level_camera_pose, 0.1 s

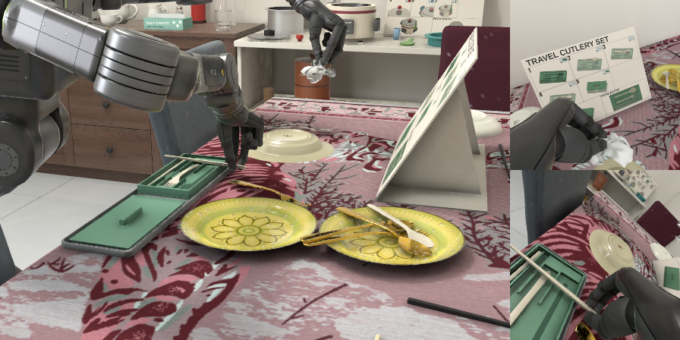R -44 415 1272, 1 100 0, 38 0 92, 1, tips 15 38 124, 23 56 125, 6 54 125, -10 41 62, -21 39 56. L 144 243 1451, -14 91 -40, -94 0 33, 0, tips 19 -41 125, 26 -52 126, 5 -44 124, -10 -43 56, -22 -42 51. Base. Camera 1197, 0 32 95, 100 1 0
R489604568501600500538500592001t500500500i500500500m500500500r500500500l500500500 L536561613486591460406500533000t500500500i500500500m500500500r500500500l500500500 B500500500

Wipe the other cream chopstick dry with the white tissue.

R489604568501600500538500592000t501517494i498491497m499490496r500500497l501501498 Lt497490496i496509497m500501499l501501500
